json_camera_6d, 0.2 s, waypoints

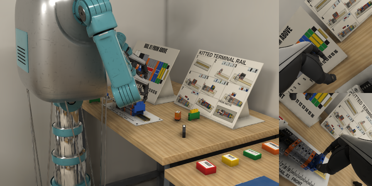R 0 34 1721, 0 96 28, 87 -14 47, 19, tips 15 23 124, 16 70 125, 6 45 63. L -5 -68 1908, 0 96 27, -87 14 -48, 35, tips 15 -12 124, 15 -81 125, 6 -44 74. Base. Camera 1402, 0 -96 -27
{"right": {"position": [0.000, 0.034, 1.721], "rotation": [-0.493, -0.245, 0.835, 0.870, -0.141, 0.473], "gripper": 0.019, "thumb": [0.015, 0.023, 0.124], "index": [0.016, 0.070, 0.125], "middle": [0.006, 0.045, 0.063]}, "left": {"position": [-0.005, -0.068, 1.908], "rotation": [0.498, 0.237, -0.834, -0.867, 0.136, -0.479], "gripper": 0.035, "thumb": [0.015, -0.012, 0.124], "index": [0.015, -0.081, 0.125], "middle": [0.006, -0.044, 0.074]}, "base": [0.000, 0.000, 0.000]}

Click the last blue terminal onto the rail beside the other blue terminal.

{"right": {"position": [-0.001, 0.052, 1.729], "rotation": [-0.502, -0.237, 0.832, 0.865, -0.140, 0.482], "gripper": 0.004, "thumb": [0.017, 0.045, 0.118], "index": [0.018, 0.048, 0.118], "middle": [0.006, 0.045, 0.063]}, "left": {"position": [-0.005, -0.069, 1.908], "rotation": [0.505, 0.245, -0.827, -0.863, 0.142, -0.485], "gripper": 0.035, "thumb": [0.015, -0.012, 0.124], "index": [0.015, -0.081, 0.125], "middle": [0.006, -0.044, 0.074]}, "base": [0.000, 0.000, 0.000]}
